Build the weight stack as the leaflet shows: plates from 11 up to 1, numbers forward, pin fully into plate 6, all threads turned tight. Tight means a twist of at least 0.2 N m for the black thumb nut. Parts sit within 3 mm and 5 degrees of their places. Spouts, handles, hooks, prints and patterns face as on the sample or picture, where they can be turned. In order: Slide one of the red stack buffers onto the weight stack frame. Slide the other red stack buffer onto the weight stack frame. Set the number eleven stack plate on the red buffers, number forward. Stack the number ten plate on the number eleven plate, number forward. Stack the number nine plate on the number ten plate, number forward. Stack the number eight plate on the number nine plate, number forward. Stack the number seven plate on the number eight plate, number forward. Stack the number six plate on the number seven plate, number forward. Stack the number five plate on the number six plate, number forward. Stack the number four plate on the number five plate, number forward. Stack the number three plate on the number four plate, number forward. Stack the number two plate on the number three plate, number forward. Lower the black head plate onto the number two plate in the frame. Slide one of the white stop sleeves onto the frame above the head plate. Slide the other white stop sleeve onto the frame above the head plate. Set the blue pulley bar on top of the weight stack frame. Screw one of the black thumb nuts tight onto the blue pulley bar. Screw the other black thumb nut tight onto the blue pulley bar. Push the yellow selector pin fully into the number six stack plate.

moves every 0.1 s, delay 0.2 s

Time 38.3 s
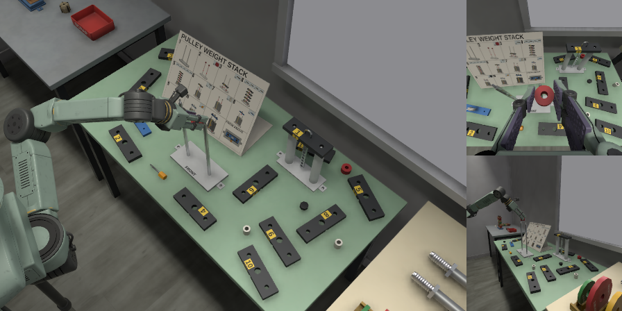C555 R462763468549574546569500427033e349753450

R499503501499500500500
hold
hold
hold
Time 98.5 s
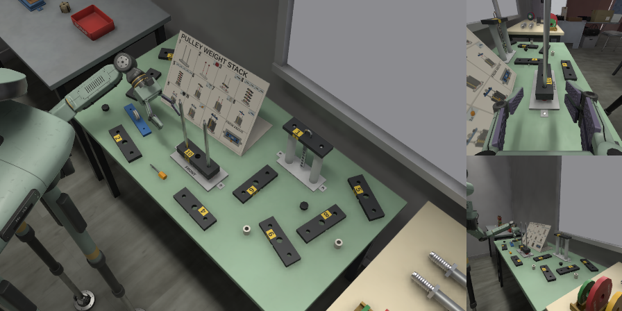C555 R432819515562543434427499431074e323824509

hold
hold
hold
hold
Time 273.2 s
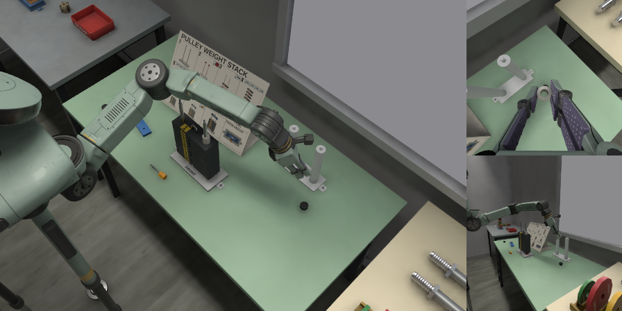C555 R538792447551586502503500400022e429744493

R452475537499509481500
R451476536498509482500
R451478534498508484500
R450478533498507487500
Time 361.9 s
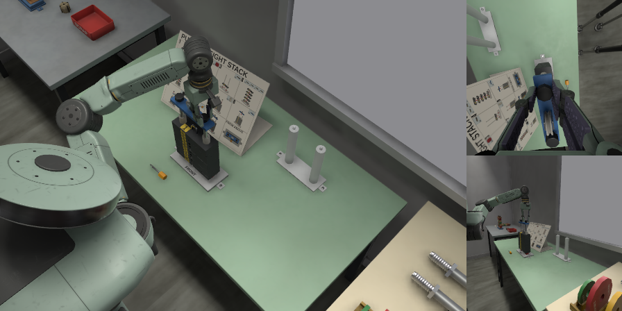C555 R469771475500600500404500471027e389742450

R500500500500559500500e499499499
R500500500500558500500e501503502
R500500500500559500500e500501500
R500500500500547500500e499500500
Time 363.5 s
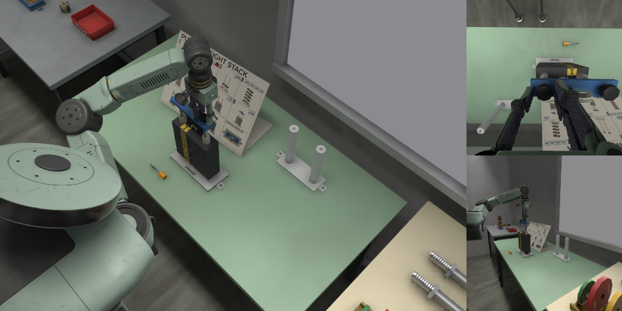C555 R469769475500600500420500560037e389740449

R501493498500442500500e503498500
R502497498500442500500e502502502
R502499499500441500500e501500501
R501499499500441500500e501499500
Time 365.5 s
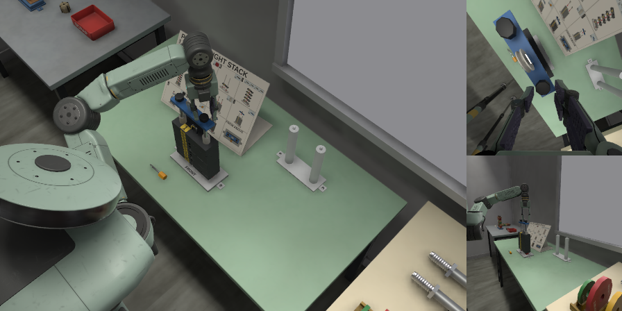C555 R470766475501600500591499542037e389737447

R499509501500441500500e497502500
R500510500500442500500e497502500
R500508500500453500500e498498498
R500504500500477500500
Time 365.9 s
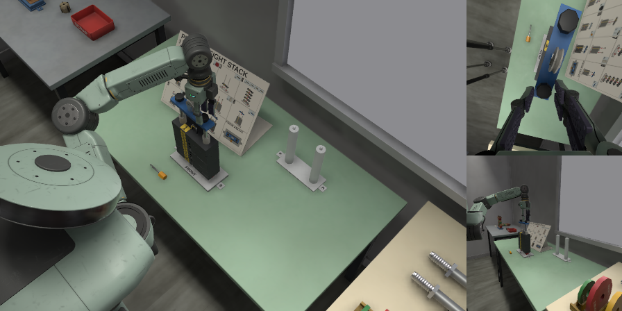C555 R469770475501600500528499596037e388737447

hold
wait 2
R500500500500500500462
hold
hold
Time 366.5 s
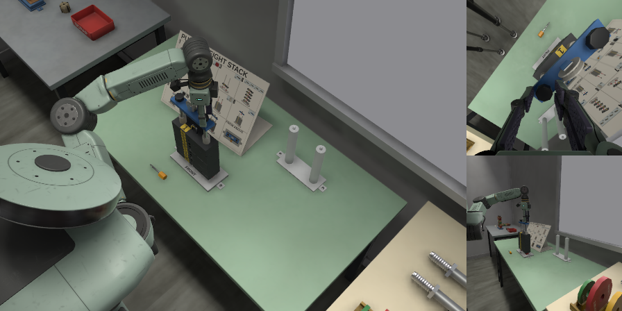C555 R469771475500600501508499600037e388737446

hold
hold
hold
hold
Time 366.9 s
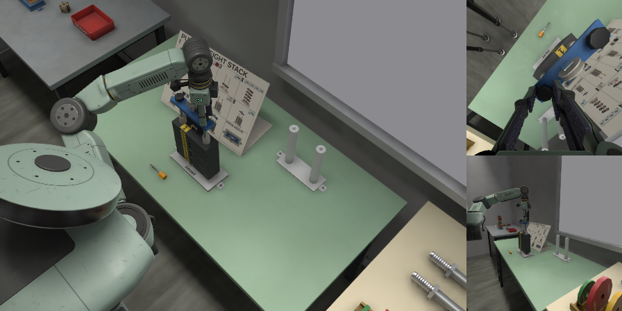C555 R469771475500600501508499600028e388737446

hold
R500499501500513500500
R500499501500535500500
R500499501500552500500
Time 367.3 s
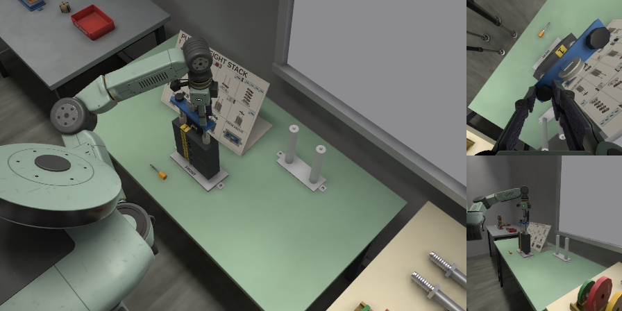C555 R469771475500600500510500600027e388737447

R500499501500559500500e502512507
R500499501500559500500e501506503
R500499501500558500500e500500500
R500499501500559500500e500499500
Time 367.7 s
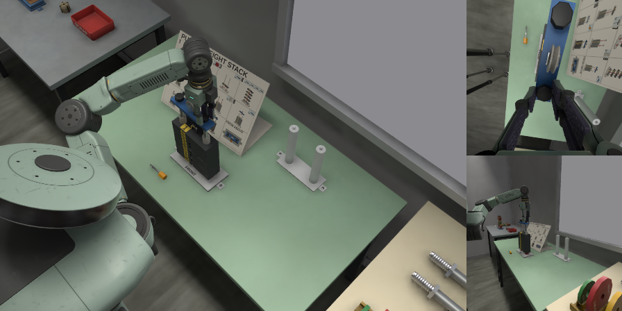C555 R469771475500600500573500568027e389742449

R500499501500560500500e500500500
R500499501500560500500e500498499
R500499500500558500500e501501501
R500499500500559500500e500499500
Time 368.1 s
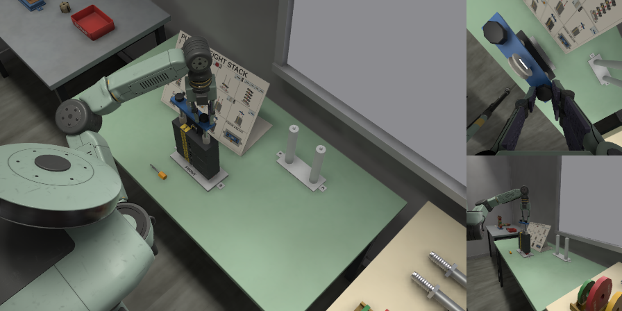C555 R469771475500600500598500480027e389742449

R500499500500560500500e501499500
R500499500500559500500e500499499
R500499500500558500500e500498499
R500499500500558500500e501501501
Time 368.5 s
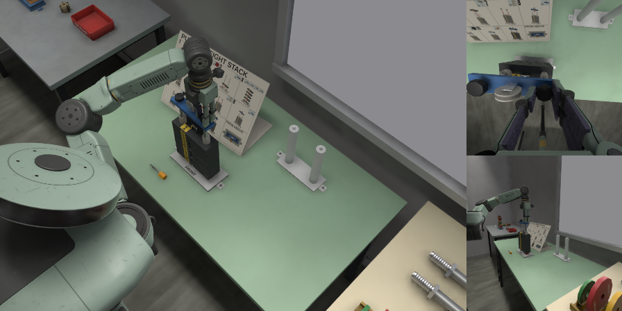C555 R469771475500600500558500418027e389742450

R500499500500559500500e500498499
R500499500500560500500e501500500
R500499500500560500500e499499499
R500499500500558500500e500498499
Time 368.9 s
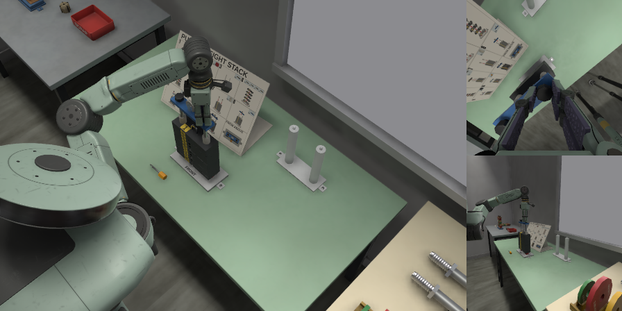C555 R469771475500600500478500402027e389742450

R500499500500559500500e500500500
R500499500500558500500e500498499
R500499500500559500500e500501501
R500499500500559500500e499499499
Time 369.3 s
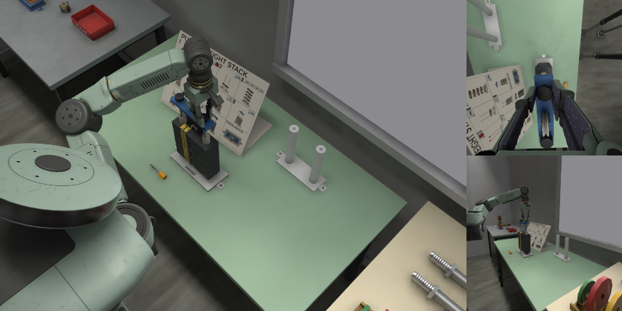C555 R469771475500600500412500452027e389742449

R500499500500559500500e501503502
R500499500500558500500e500501500
R500499500500559500500e502506504
R500499500500545500500
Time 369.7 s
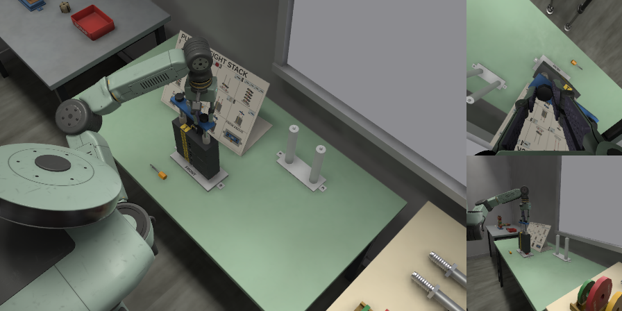C555 R469771475500600500406500534027e389743450

R500499500500524500500
hold
hold
hold
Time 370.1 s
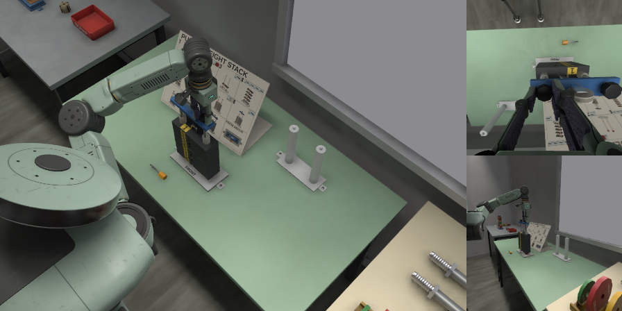C555 R469771475500600500436500577027e390746451

R500499500500499500510
hold
R500499500500500500500
hold
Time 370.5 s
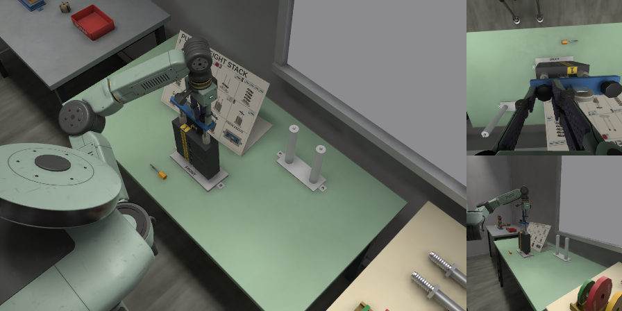C555 R469771475500600500435500576035e390745451

hold
hold
R500498500500487500500
R500495500500465500500
R500492500500448500500e498474486
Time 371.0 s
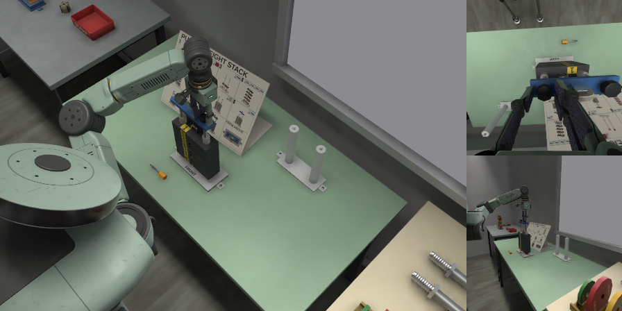C555 R469771475500600500435500576037e390745451

R500490500500442500500e500477488
R501492499500441500500e502488495
R502496498500441500500e502497500
R502499498500441500500e501499500
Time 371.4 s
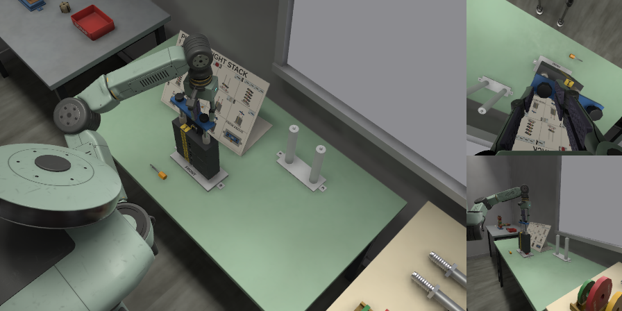C555 R469767475500600500401500513037e390737447

R501500498500442500500e501500500
R501500499500442500500e500502501
R500500500500442500500e500501501
R500500500500441500500e500500500
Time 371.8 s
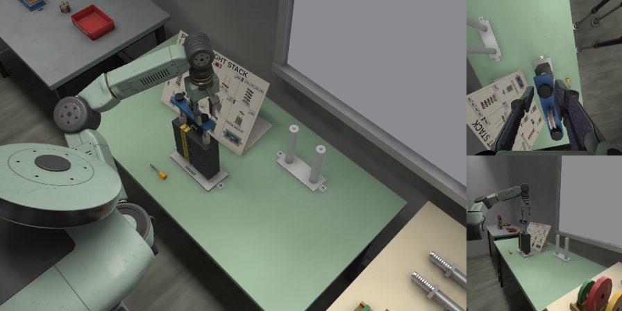C555 R470767474499600500425499434037e390737447

R500500500500440500500e499498498
R500500500500441500500e500501500
R500500500500442500500e500502501
R500500500500441500500e500501501
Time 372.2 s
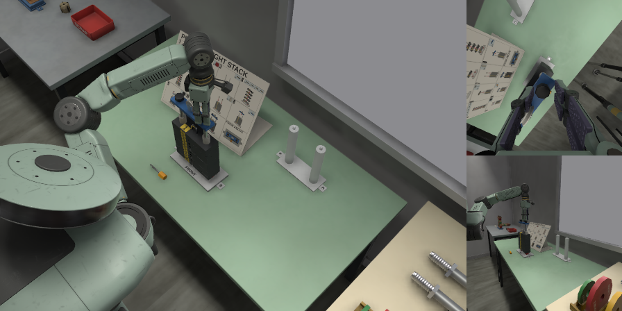C555 R470767474500600500499500400037e390737447

R500500500500441500500e499498499
R500500500500441500500e499498498
R500500500500441500500e500501500
R500500500500442500500e500502501
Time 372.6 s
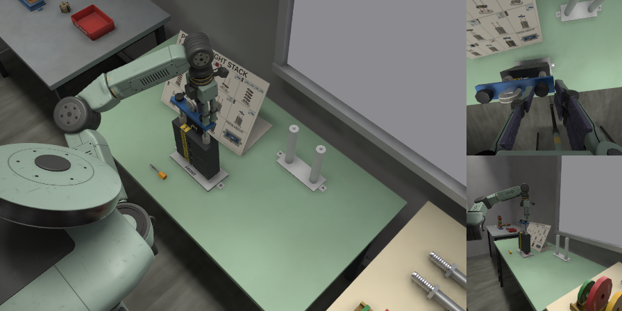C555 R470767474500600499575499433037e390736447

R500500500500442500500e500500500
R499500501500441500500e499499499
R498500502500442500500e500501501
R498502502500442500500e499503501
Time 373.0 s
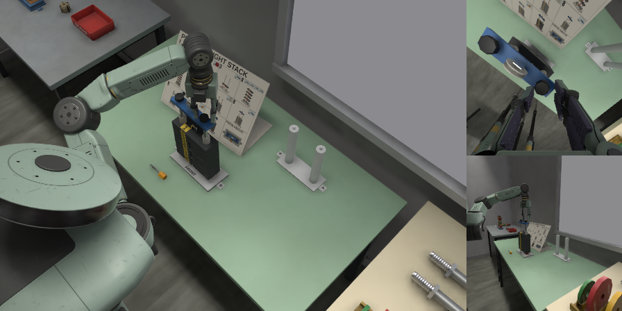C555 R470767474500600500599500512037e389737447

R498506502500441500500e498501500
R499509501500440500500e497501499
R499509501500441500500e497501499
R500508500500454500462e498500499
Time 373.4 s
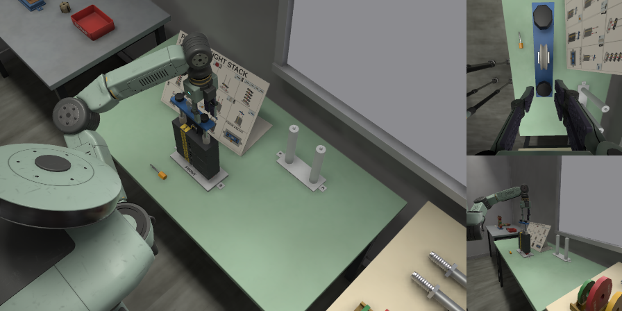C555 R469768475500600500558500582037e388737447

R500504500500475500500e499499499
hold
hold
hold
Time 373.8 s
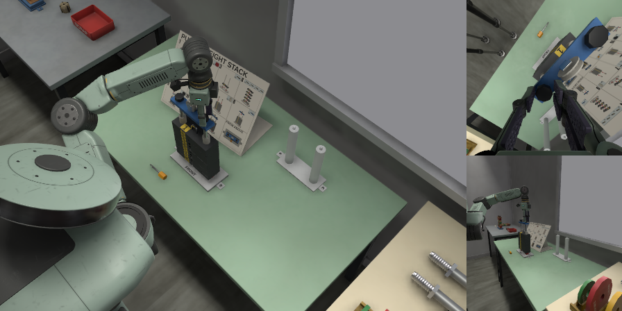C555 R469771475500600500508500600029e388737446

hold
hold
hold
R500499501500513500500
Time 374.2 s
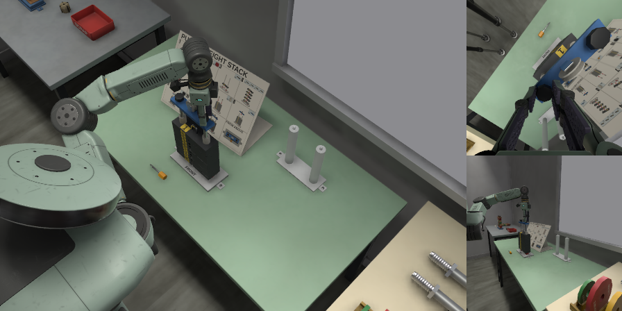C555 R469771475500600500508500600027e388737446

R500499501500535500500
R500499501500551500500
R500500500500556500500e502509506
R500499500500557500500e501501501
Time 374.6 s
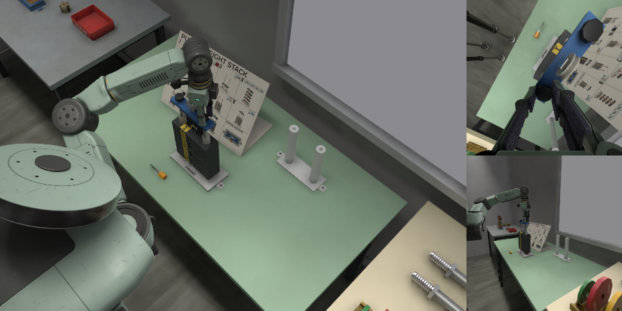C555 R469771475500600500539500592027e389742449

R500499500500557500500e500500500
R500499500500557500500e501502501
R500499500500558500500e501502501
R500499500500558500500e500498499
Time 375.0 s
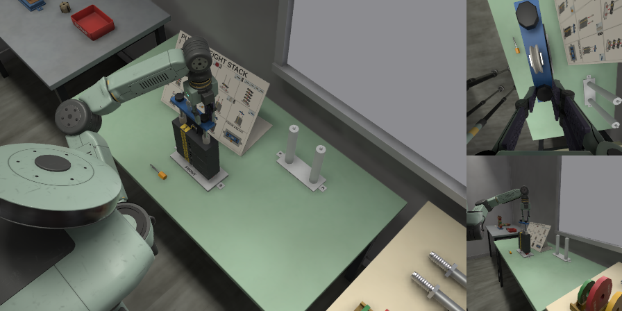C555 R469771475500600500594500535027e389742450

R500500500500558500500e500499500
R500500500500557500500e500498499
R500499500500556500500e501503502
R500499500500558500500e500500500
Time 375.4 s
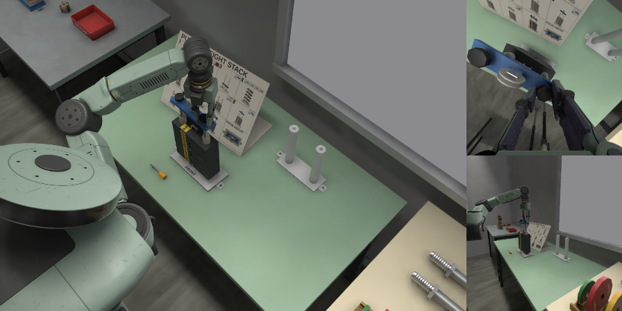C555 R469771475500600500589500454027e389742449

R500499500499557500500e499499499
R500499500499558500500e501499500
R500500500499557500500e500497499
R500499500499557500500e501501501
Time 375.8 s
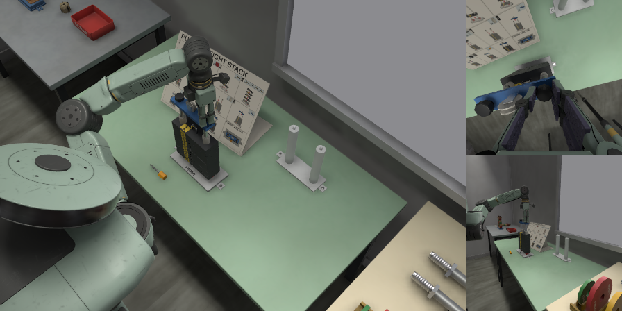C555 R469771475500600500527500404027e389742450

R500499500499558500500e501500500
R500499500499546500500e501500500
R500499500499523500500
hold
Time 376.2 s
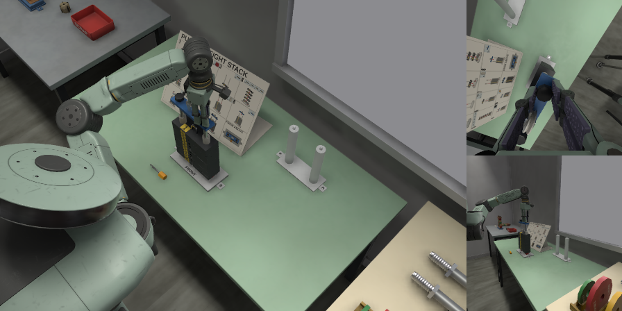C555 R469771475500600500449500414027e389742449

hold
R500499500500511500500
R500500500500520500500e501500501
R500500500500517501500
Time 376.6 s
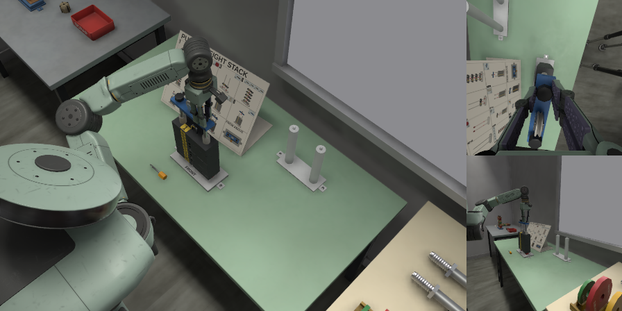C555 R469771475500600500439500421027e389743450

hold
hold
R500500500500502500511
hold
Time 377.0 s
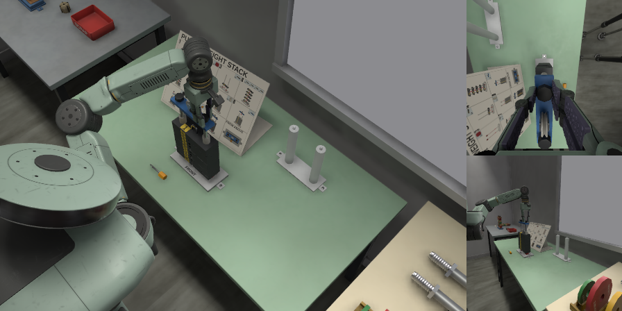C555 R469771475500600500427500432027e389742450

hold
hold
R500498500
R500489499
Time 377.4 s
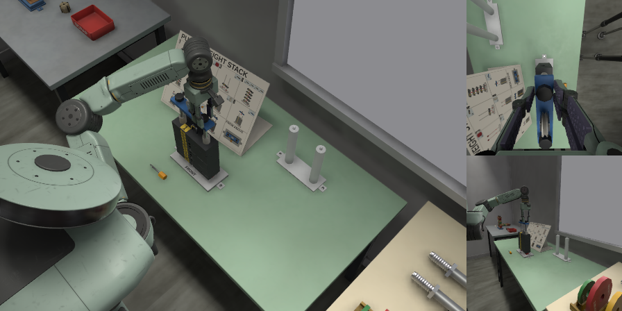C555 R469771475500600500426500433038e389743450

R501480498
R502471498
R501469497499500500503
R495475494497500499500
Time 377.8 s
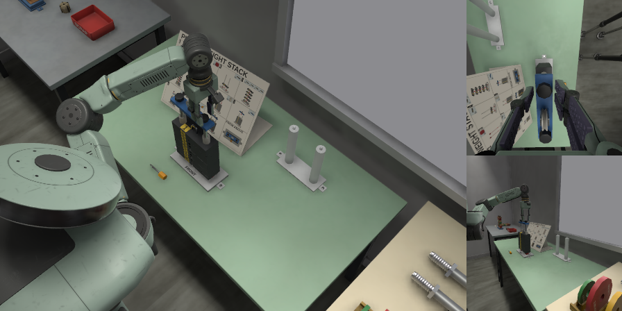C555 R470765475500600500425500433038e391739449

R487485489495499496500
R476501485493499493500e469511489
R467517482491499491500e454514480
R463532482492499493500e449521477
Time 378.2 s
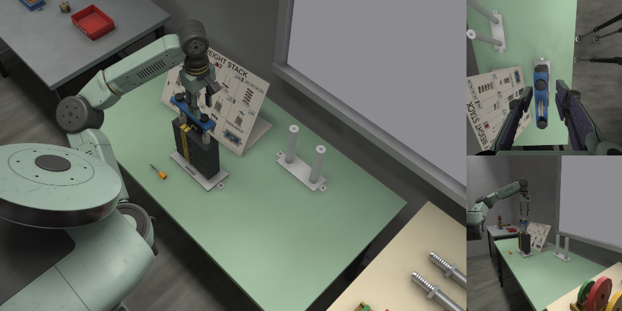C555 R466756471504600495426500433041e386738446

R464543485496498497500e453518474
R470553491502498503500e463511474
R476558497508499508500e475506479
R483559503512499512500
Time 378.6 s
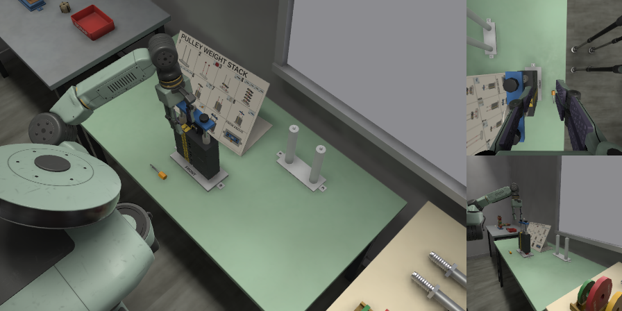C555 R452771465512599488427500431041e367745436

R487560507515499515500
R487560509514499514500
R485559510512499511500
R481557511507498507500
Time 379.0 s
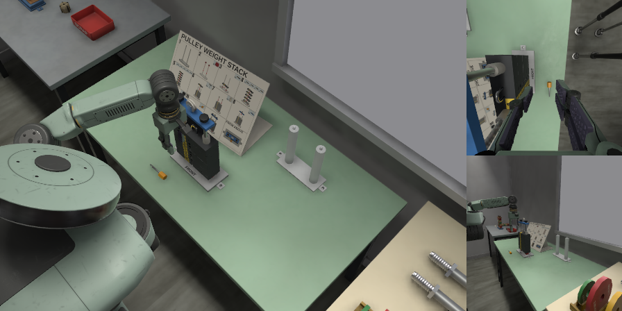C555 R445796466494600506428500430041e364747433

R478555511503498503500
R476551511499499499500
R475549510497499496500
R480542508496499495500
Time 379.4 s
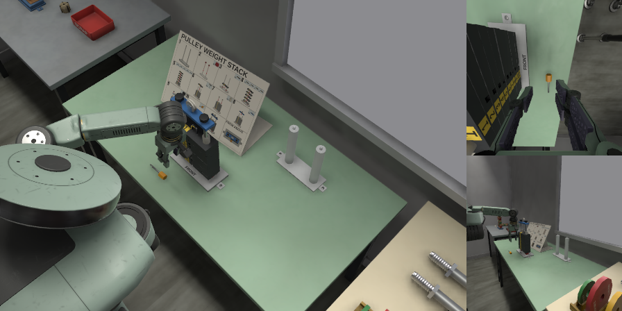C555 R437820471485598514430499429041e359756432

R486534505497499496500
R493524503
R497516501500500499500
R499508500
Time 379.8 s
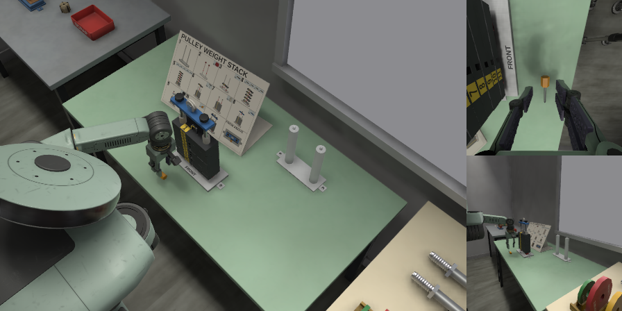C555 R429837474491599508431500428041e354766429

R500502500
hold
hold
R500510500
R499520501
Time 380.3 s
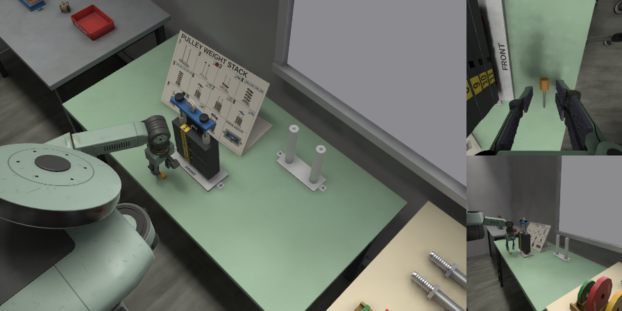C555 R429840474491599509431500428041e354767428

R499523501
R499520501
R500512500
R500506500
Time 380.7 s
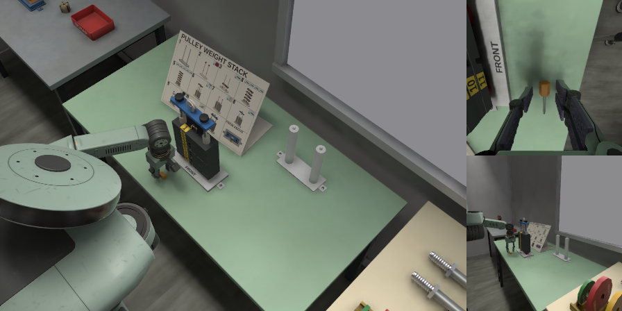C555 R428847474491599508431500428041e354771429

hold
hold
R500500500500500500460
R500500500500500500460
